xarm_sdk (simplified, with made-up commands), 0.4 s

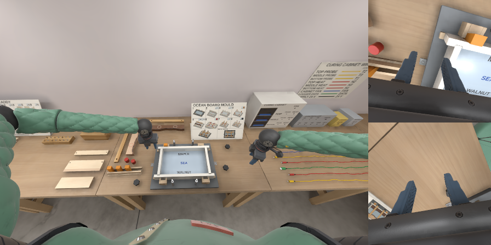R 501 -413 141, 0 0 -100, -93 36 0, 51. L 595 217 122, 1 0 -100, 3 -100 0, 44. Base. Head 0 46. Camera 144 -3 831, 69 0 -72, 0 -100 0
right.set_servo_cartesian([501.2, -413.2, 141.0, -180.0, 0.2, -110.9])
right.set_gripper_position(397)
left.set_servo_cartesian([595.4, 217.1, 122.1, 179.9, -0.6, 1.8])
left.set_gripper_position(342)
base.move(0.0, 0.0, 0.0)
head.move(-0.1, 45.8)

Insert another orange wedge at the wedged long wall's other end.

right.set_servo_cartesian([501.4, -413.3, 140.9, -180.0, 0.1, -110.9])
left.set_servo_cartesian([538.0, 318.2, 115.3, 179.8, -0.1, 2.5])
base.move(0.0, -0.1, 0.0)
head.move(0.0, 45.6)
